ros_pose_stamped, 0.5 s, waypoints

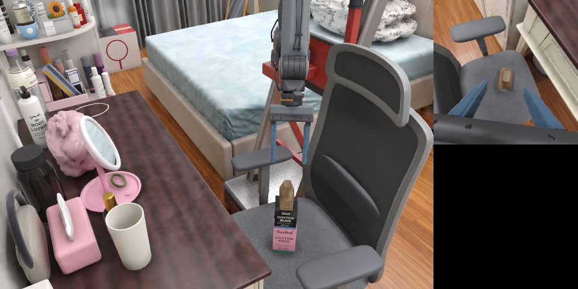R 371 419 826, 26 36 -90, 81 -59 0, 82. Camera 921 1119 1502, -33 -75 -57, -89 44 -6
pose: {position: {x: 0.3706, y: 0.4193, z: 0.8262}, orientation: {x: -0.868, y: -0.442, z: -0.200, w: 0.103}}
gripper: {position: 0.0816}

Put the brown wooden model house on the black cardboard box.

pose: {position: {x: 0.3486, y: 0.3880, z: 0.8534}, orientation: {x: -0.876, y: -0.446, z: -0.162, w: 0.085}}
